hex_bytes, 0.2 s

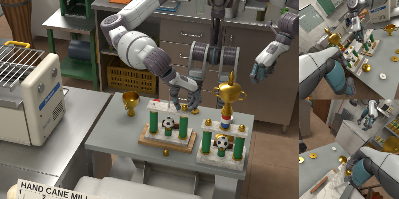R 146 1075 1450, -1 100 -1, 100 1 4, 27, tips 21 35 153, 33 82 155, 9 82 154. L 462 989 1510, 1 100 0, 72 -1 69, 29, tips 24 -24 133, 24 -92 135, 9 -54 93. Base. Camera 1273, 0 58 81, 100 0 0

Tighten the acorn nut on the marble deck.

8038007FC800800800C698008008008007F3800800800800800800800800800800BFE800800800800800800800800800800800800
